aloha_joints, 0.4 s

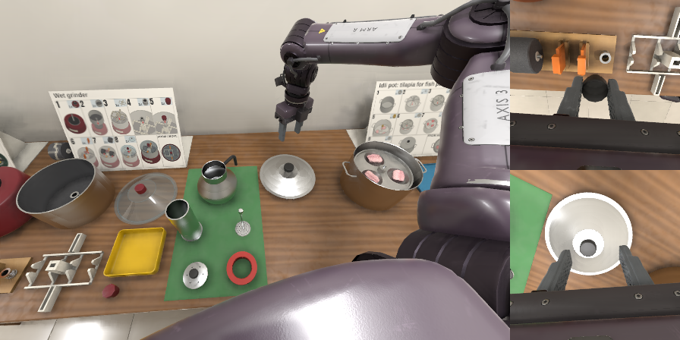R joints 121 41 -132 81 -73 25 -67, 557 -318 182, 0 0 -100, 23 -97 0, 59. L joints 118 63 -131 55 -84 19 59, 482 595 175, 0 0 -100, -33 -94 0, 30. Torso joints 768. Base. Camera 127 -26 623, 58 -22 -79, -36 -93 0
[2.060, 1.100, -2.287, 0.961, -1.464, 0.330, 1.032, 0.27, 2.106, 0.709, -2.304, 1.421, -1.270, 0.444, -1.174, 0.54, 0.768, 0.000, 0.000, 0.000]

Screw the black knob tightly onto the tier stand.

[2.121, 0.971, -2.280, 1.159, -1.465, 0.369, 1.330, 0.18, 2.110, 0.714, -2.302, 1.430, -1.272, 0.441, -1.171, 0.54, 0.769, 0.000, 0.000, 0.001]
